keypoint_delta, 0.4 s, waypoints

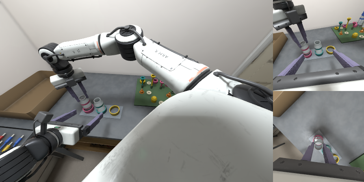R -315 404 345, 0 100 1, 80 0 60, 37. L -240 396 231, 10 57 81, 99 0 -12, 128. Base. Head -47 45. Camera 528, 0 71 70, 100 0 0

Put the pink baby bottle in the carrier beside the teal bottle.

R498501498503501502496501495 L500500500 B500500500 E501500
